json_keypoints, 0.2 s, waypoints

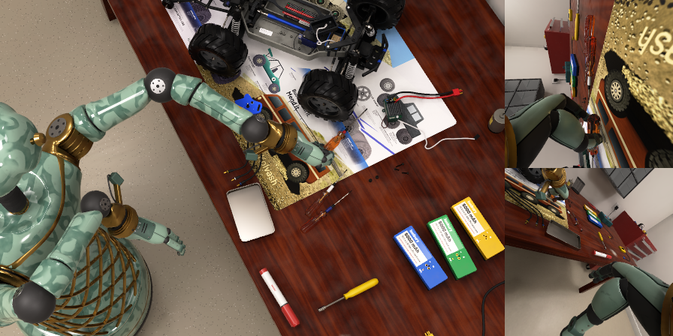R 327 38 827, 0 0 -100, 100 0 0, 81, tips 13 -10 103, 18 89 104, 3 90 105. L 594 355 777, 34 58 -74, -90 42 -9, 8, tips 12 -25 104, 13 -54 105, 5 -38 54. Camera 682 -334 2443, -13 34 -93, 95 31 -2
{"right": {"points": [326.8, 38.8, 946.9, 276.3, 38.4, 827.0, 376.9, 38.5, 826.8], "thumb": [12.6, -10.3, 103.3], "index": [17.8, 89.0, 104.3], "middle": [3.4, 89.6, 105.3]}, "left": {"points": [552.3, 285.3, 866.3, 580.7, 360.5, 776.1, 606.3, 348.5, 778.6], "thumb": [11.5, -24.7, 104.5], "index": [13.2, -53.6, 105.4], "middle": [5.5, -37.9, 53.8]}}

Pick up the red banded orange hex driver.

{"right": {"points": [326.5, 38.5, 947.0, 276.2, 38.3, 827.0, 376.8, 38.4, 827.0]}, "left": {"points": [552.1, 283.3, 875.0, 584.3, 356.7, 785.2, 602.3, 348.3, 787.0], "thumb": [13.3, -31.8, 102.3], "index": [14.0, -47.5, 103.0], "middle": [5.5, -37.9, 53.7]}}
